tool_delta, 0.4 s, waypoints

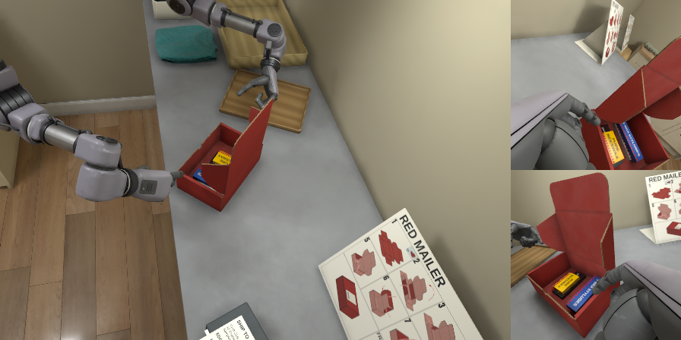R -143 841 583, -1 74 67, 99 9 -8, 59, tips 15 -4 124, 25 96 126, 5 44 74, -11 40 66, -27 37 60. L 89 843 876, -73 36 -58, -69 -33 65, 53, tips 15 0 124, 25 -94 127, 5 -44 74, -11 -40 66, -27 -38 59. Base. Camera 986, 10 80 59, 99 -12 0

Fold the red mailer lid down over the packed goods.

R493536469492537518481t500513500i499489500m500500500r500500500l500500500 L516484501506501507486t500490500i499509499m500500500r500500500l500500501 B500500500
